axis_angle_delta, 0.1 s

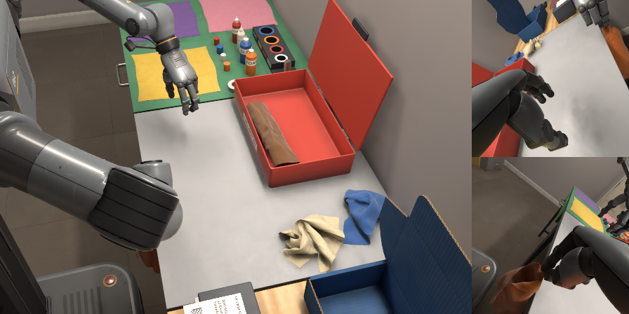R 310 -58 48, -5 6 -100, 5 100 6, 0, tips 13 41 123, 24 49 124, 6 45 63, -14 43 56. L 454 204 102, 0 -1 -100, -38 92 -1, 66, tips 17 -5 124, 27 -88 124, 6 -88 125, -13 -40 66. Base. Camera 300 -844 971, 20 67 -72, 96 -28 1

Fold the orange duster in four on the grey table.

right position: 2.3 -1.4 -0.2; rotation: -0.67 -0.65 -0.37 2.8; thumb: 0.5 1.1 -0.3; index: -0.1 -0.9 -0.4; middle: 0.0 0.0 0.0; ring: 0.0 0.0 0.0
left position: 0.0 0.0 0.0; gripper: 6.6; thumb: 0.0 0.0 0.0; index: 0.0 0.0 0.0; middle: 0.0 0.0 0.0; ring: 0.0 0.0 0.0
base: 0.0 0.0 0.0
